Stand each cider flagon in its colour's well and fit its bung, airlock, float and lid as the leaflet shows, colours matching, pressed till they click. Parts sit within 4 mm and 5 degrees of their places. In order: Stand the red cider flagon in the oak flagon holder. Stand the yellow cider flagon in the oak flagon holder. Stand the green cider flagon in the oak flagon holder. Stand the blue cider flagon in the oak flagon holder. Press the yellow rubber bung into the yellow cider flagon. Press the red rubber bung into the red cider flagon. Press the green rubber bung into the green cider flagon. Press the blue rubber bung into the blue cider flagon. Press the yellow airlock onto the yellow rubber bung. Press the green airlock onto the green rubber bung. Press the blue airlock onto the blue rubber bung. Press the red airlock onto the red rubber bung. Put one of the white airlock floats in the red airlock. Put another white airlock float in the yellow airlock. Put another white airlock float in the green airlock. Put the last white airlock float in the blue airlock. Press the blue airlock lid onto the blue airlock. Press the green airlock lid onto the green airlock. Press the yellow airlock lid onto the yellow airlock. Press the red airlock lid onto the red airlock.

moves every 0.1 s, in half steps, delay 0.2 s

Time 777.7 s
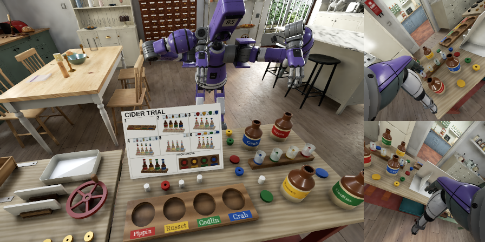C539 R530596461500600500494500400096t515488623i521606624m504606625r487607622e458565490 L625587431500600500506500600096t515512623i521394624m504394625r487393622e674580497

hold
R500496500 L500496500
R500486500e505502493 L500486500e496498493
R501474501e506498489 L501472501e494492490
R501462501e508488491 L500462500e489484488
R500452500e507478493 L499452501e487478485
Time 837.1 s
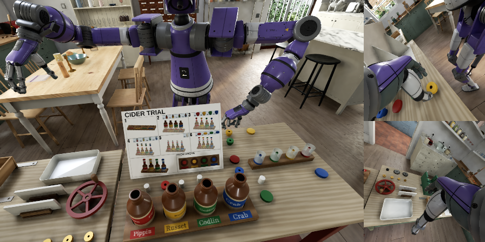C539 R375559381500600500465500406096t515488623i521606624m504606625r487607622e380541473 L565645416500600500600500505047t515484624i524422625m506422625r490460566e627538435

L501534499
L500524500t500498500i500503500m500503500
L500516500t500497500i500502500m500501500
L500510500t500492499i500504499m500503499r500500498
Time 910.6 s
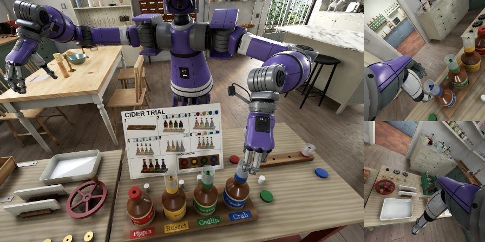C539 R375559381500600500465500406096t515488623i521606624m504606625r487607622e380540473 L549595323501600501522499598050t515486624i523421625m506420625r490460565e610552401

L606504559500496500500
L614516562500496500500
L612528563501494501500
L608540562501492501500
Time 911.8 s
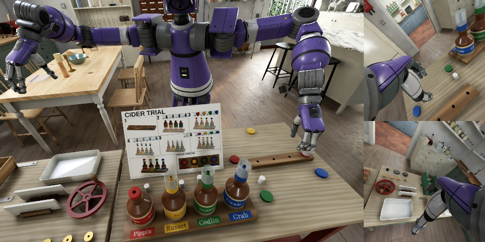C539 R375559381500600500465500406096t515488623i521606624m504606625r487607622e380540473 L614616358500600500502500600050t515486624i523421625m506420625r490460566e627529446

L595552550500476500500
L581542543501478499500
L569532532501480499500
L550522523500486500500
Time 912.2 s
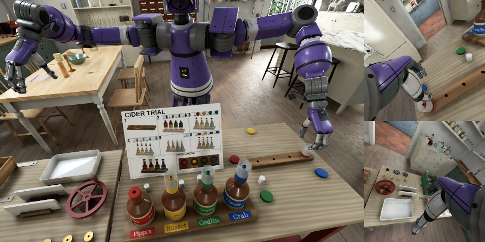C539 R375559381500600500465500406096t515488623i521606624m504606625r487607622e380540473 L634628369500600500485500599050t515486624i523421625m506420625r490460566e627530448

L532514515500490500500
L518506508
hold
hold
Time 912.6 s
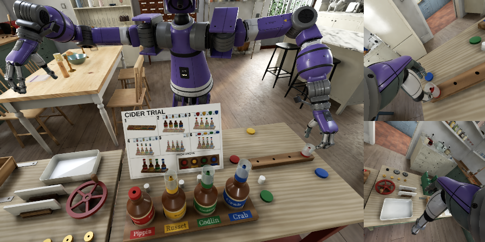C539 R375559381500600500465500406096t515488623i521606624m504606625r487607622e380540473 L643632374499600500476500597050t515486624i523421625m506420625r490460566e628531448

hold
L500512500
L500526500
L499540499
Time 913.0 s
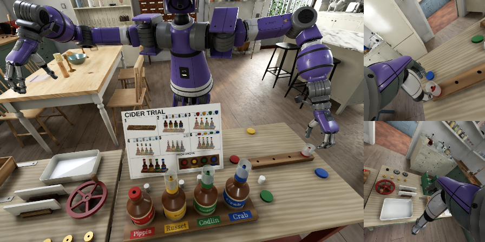C539 R375559381500600500465500406096t515488623i521606624m504606625r487607622e380540473 L644632374500600500476500597050t515486624i523421625m506420625r490460566e628531448

L499548499
L501542499
L500530500t500497500i500503500m500503500
L500518500t500495500i500502500
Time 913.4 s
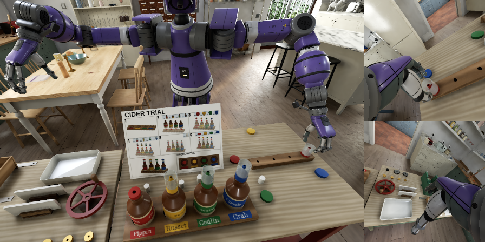C539 R375559381500600500465500406096t515488623i521606624m504606625r487607622e380540473 L644641374500600500476500597050t515486624i523421625m506420625r490460566e628539447

L500510500t501486498i500507499m500507498r500499498
L500504500t500497500i500504500m500504500r500500501
Lt500497500i500504500m500504500r500500501
Lt500504501i500504501m500503501
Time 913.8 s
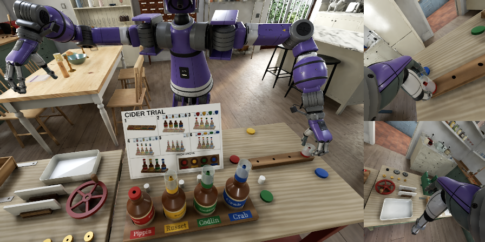C539 R375559381500600500465500406096t515488623i521606624m504606625r487607622e380540473 L644644374500600500476500597036t515477624i523426625m506426624r490460565e628542447

Lm500504500
Li500505500m500505500
Li500506500m500505500
Li500506500m500505500
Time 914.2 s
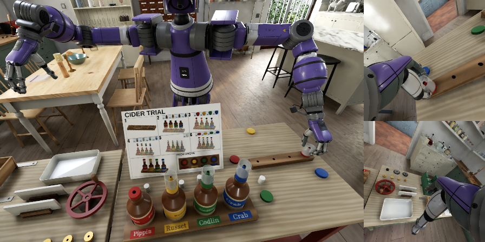C539 R375559381500600500465500406096t515488623i521606624m504606625r487607622e380540473 L644644373500600500476500597035t515480624i523430626m506430625r490460566e628542447

Lt501488498i500505499m500504499r500500499
Lt502471493i499511496m500510496r500500497
Lt504458484i498518493m500516492
Lt504459483i497520492m499519491r500500497
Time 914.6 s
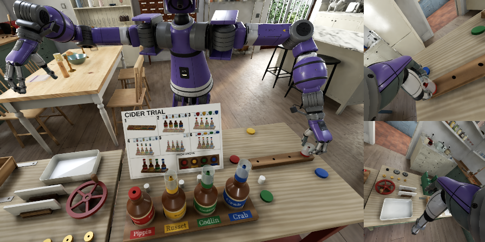C539 R375559381500600500465500406096t515488623i521606624m504606625r487607622e380540473 L644644373500600500476500597031t515480624i524434626m506433625r490460565e628542447

L500498500t504459483i496522492m499521491r500500497
L499488499i496523492
L500476500r500500497
L500464500t505459483
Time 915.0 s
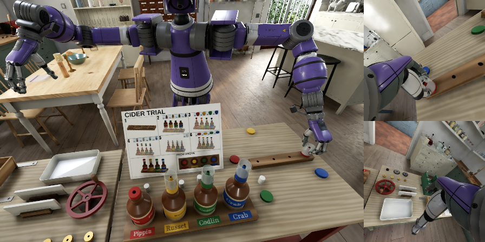C539 R375559381500600500465500406096t515488623i521606624m504606625r487607622e380540473 L644644374500600500476500597029t515477624i524433625m505432625r490460561e628541447

L499462499m499521490r500499497
L488466495
L469474490500504500500
L445466480500508500500r500499499
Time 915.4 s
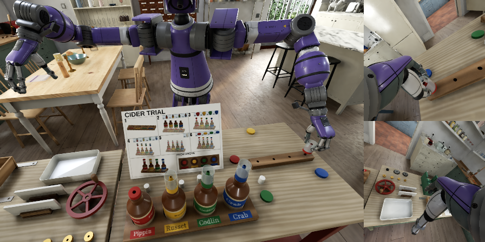C539 R375559381500600500465500406096t515488623i521606624m504606625r487607622e380540473 L643637373500600500476500597028t515477624i525434626m505433625r490459558e628535448

L422458473500510500500
L401448467500510500500
L390444466500510500500i496523491m501520491r500499499e501510510
L387444466500510500500e500514497
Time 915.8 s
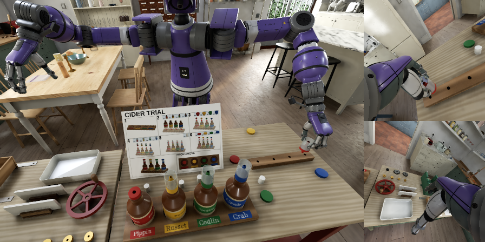C539 R375559381500600500465500406096t515488623i521606624m504606625r487607622e380540473 L630629369500600500481500598028t515477624i525434626m504433625r490458557e628535452

L386446465499508501500
L380448464501508501500
L382448466501508501500
L380450467500506500500
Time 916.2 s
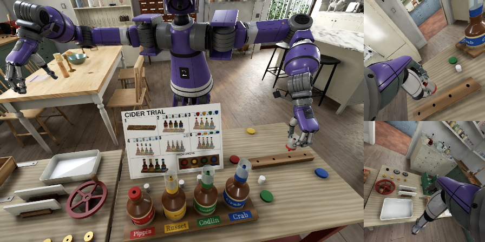C539 R375559381500600500465500406096t515488623i521606624m504606625r487607622e380541473 L606617362500600500487500599028t515477624i525434626m505433625r490457556e628537448

L383452467500504500500
L379452466500504500500
L380454467500504500500
L379456466
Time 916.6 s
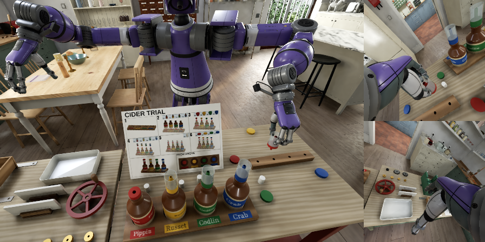C539 R375559381500600500465500406096t515488623i521606624m504606625r487607622e380541473 L581606355500600500491500600028t515477624i525434626m505433625r490457556e626541433

L377456464500504500500
L379460466e443508387
L375460464
L378462461
